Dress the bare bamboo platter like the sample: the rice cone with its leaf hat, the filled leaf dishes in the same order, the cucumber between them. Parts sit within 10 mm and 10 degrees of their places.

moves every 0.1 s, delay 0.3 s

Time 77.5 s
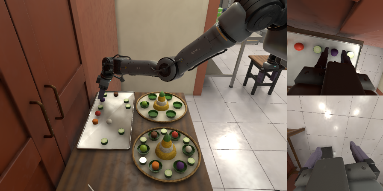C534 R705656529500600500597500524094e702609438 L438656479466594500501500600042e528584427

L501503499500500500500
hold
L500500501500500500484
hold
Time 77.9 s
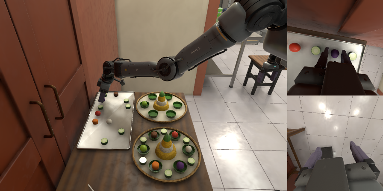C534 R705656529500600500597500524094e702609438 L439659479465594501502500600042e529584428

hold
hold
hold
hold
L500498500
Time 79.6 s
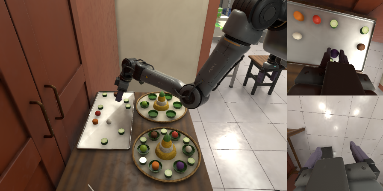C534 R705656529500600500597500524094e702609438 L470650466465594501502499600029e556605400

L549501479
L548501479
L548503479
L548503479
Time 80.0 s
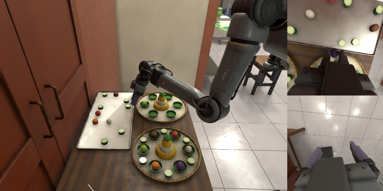C534 R705656529500600500597500524094e702609438 L492650456465594501501499600029e568606382

L549503483
L549503488
L545503496
L539503503
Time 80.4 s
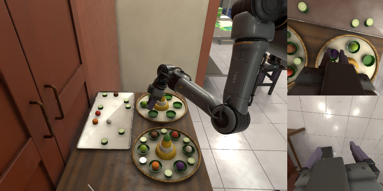C534 R705656529500600500597500524094e702609438 L511650448465594501501500600029e572601368

L528503507
L518503506
L509501504
hold
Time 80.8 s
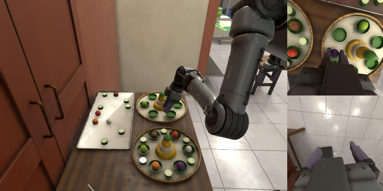C534 R705656528500600500597500524094e702609438 L531651445465594501501500600029e559591356

hold
hold
L501506500
L502512500
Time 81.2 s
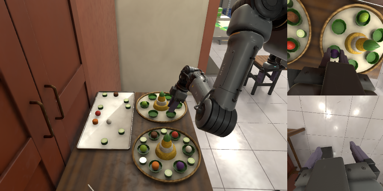C534 R705656529500600500597500524094e702609438 L536652447465594501501500600029e554590357

L501512500
L500508500500500500505
L500504500
hold
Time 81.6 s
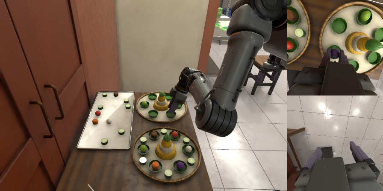C534 R705656529500600500597500524094e702609438 L536655447465594501501500600029e553591358

hold
L500499500
L499492499
L495485498
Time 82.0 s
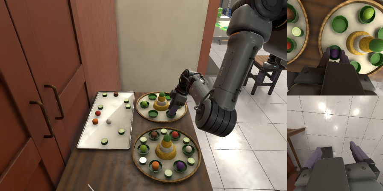C534 R705656529500600500597500524094e702609438 L536657447465594501501500600034e554591358

L481486495
L466489492500500500505
L456493491500499499500
L451496492
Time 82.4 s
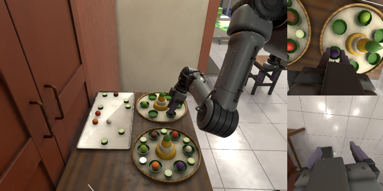C534 R705656529500600500597500524094e702609438 L534652447465594501502500600034e554591357

L449498493500499499500
L449498493500499498500
L449499493500498497500
L450500493500498497500
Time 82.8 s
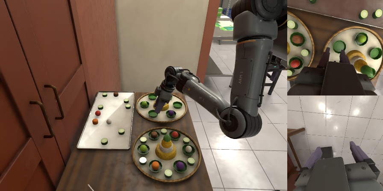C534 R705656529500600500597500524094e702609438 L514650443467594501501500600039e576599362

L450500493500498498500
L449500493499498498500
L449500494499498497500
L449501494500498497500
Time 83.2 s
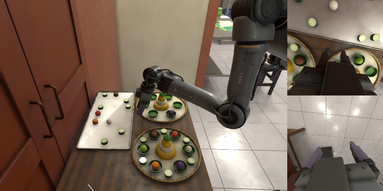C534 R705656529500600500597500524094e702609438 L490650439473596500498499600039e579608388

L450502494500498497500
L451502493500498497500
L450503493500498497500
L451503493500499497500
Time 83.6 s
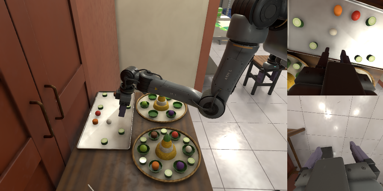C534 R705656529500600500597500524094e702609438 L470651436477597499495500600039e567607399

L456503494500499498500
L463503495500498498500
L474502497
L484501498500499499500
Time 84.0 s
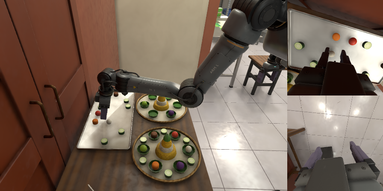C534 R705656529500600500597500524094e702609438 L448652433483598499493500600039e547601407

L493501499
hold
hold
hold
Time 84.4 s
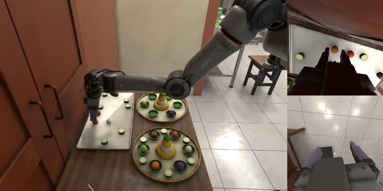C534 R705656529500600500597500524094e702609438 L438653432485599498491500600039e535593410

L500507500
L500514500
L500514500
L500510500
